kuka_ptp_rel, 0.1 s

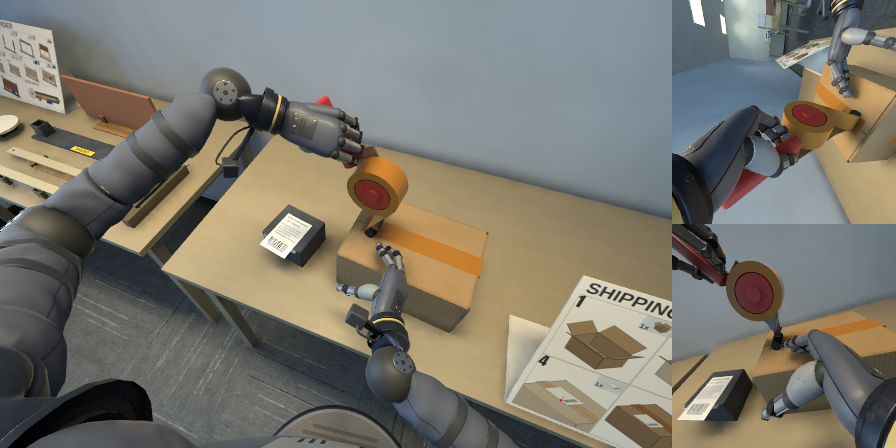R joints 3 20 -61 117 -53 -61 126, 432 25 147, 59 61 -53, 79 -56 24, 96, tips 15 -12 123, 21 105 125, 4 107 125, -11 108 121, -25 105 101. L joints 52 44 -44 101 102 -58 -90, 559 86 326, 59 -42 -69, 43 89 -17, 17, tips 18 -29 125, 22 -64 126, 4 -58 125, -13 -52 121, -27 -54 109. Torso joints 751. Base. Head 12 53. Camera 119 15 695, 60 12 -79, 20 -98 0

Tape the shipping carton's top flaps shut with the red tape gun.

R: SET_little({little_x -1.6, little_y -0.1, little_z 0.1})
L: PTP_REL {A1 -0.70, A2 0.99, A3 0.84, A4 -1.30, A5 3.26, A6 0.08, A7 -2.67}
L: GRIP(1.3)
